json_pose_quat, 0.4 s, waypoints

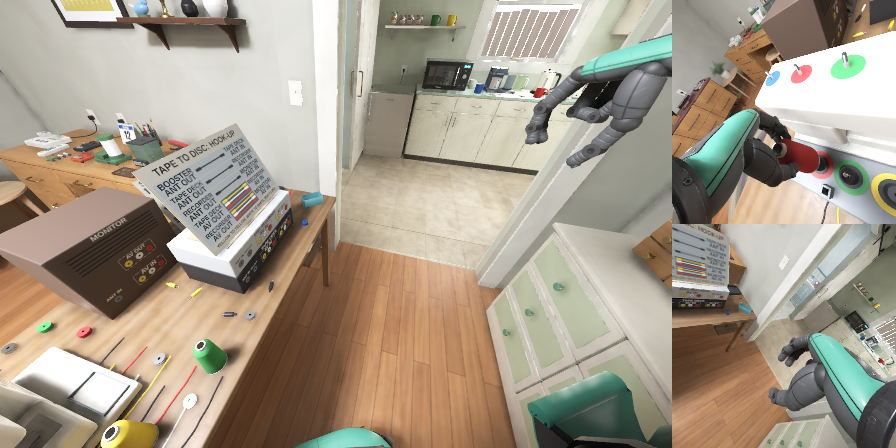R 314 -398 544, 14 0 -99, 99 0 14, 44, tips 16 17 125, 24 76 125, 6 76 125, -10 40 66, -21 39 59. L 225 677 202, 1 -1 -100, -97 -24 -1, 34, tips 15 -20 124, 23 -68 125, 6 -70 125, -10 -43 56, -22 -42 51. Base. Head -15 38. Camera 103 -23 657, 73 -21 -65, -27 -96 1
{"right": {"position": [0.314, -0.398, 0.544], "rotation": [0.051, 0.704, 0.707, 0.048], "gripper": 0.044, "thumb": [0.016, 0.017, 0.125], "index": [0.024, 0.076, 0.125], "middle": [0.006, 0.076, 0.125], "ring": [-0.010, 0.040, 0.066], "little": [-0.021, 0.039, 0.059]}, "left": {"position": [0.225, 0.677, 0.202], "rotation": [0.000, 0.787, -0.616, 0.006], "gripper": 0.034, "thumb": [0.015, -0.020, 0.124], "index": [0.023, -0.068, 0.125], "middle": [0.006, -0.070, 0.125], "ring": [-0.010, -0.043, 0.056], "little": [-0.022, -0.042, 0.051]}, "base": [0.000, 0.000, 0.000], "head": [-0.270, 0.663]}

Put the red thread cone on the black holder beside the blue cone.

{"right": {"ring": [-0.010, 0.041, 0.065]}, "left": {"position": [0.225, 0.676, 0.192], "rotation": [-0.001, 0.787, -0.616, 0.001], "gripper": 0.019, "thumb": [0.016, -0.040, 0.119], "index": [0.023, -0.058, 0.123], "middle": [0.006, -0.061, 0.122], "little": [-0.021, -0.041, 0.051]}}
